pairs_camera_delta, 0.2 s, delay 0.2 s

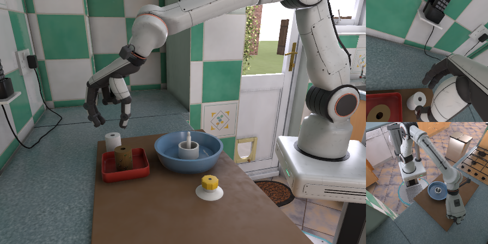R -213 -4 720, 0 94 34, -96 -10 28, 58, tips 21 27 176, 33 106 178, 9 106 178, -14 58 93, -31 56 85. Base. Camera 375, 0 -93 -36

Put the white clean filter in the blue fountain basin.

position x=-4 y=-3 z=+5 rotation rx=+0.2 ry=+0.0 rz=+0.5 grip=-1 thumb thumb_x=+0 thumb_y=+0 thumb_z=+0 index index_x=+0 index_y=+0 index_z=+0 ring ring_x=+0 ring_y=+0 ring_z=+0 little little_x=+1 little_y=-1 little_z=+0 | base forward=+0 left=+0 turn_left=+0.0
